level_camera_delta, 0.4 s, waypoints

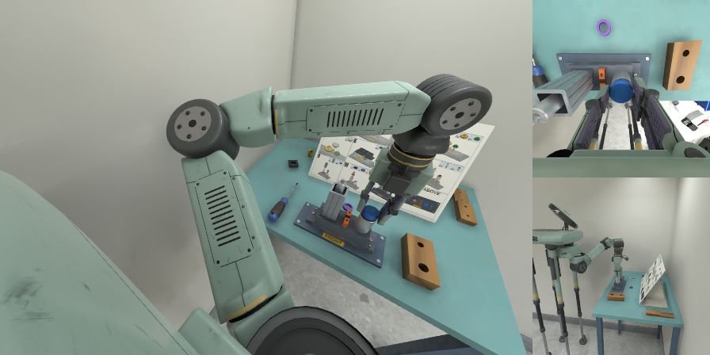R 254 343 259, 0 100 0, 85 0 -53, 36. Base. Camera 484, 0 68 73, 100 0 0

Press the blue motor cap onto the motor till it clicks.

R500508500500500501464 B500500500
